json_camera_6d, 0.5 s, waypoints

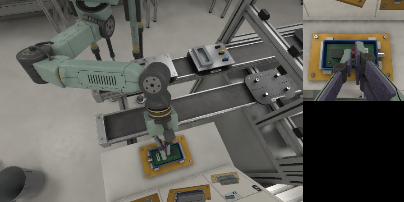R 42 158 494, 13 86 49, -96 23 -14, 4. Base. Camera 568, 4 -43 -90
{"arm": {"position": [0.042, 0.158, 0.494], "rotation": [0.234, 0.457, -0.858, -0.963, 0.231, -0.140], "gripper": 0.004}, "base": [0.000, 0.000, 0.000]}

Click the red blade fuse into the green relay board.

{"arm": {"position": [0.042, 0.164, 0.506], "rotation": [0.238, 0.470, -0.850, -0.963, 0.231, -0.142], "gripper": 0.000}, "base": [0.000, 0.000, 0.000]}
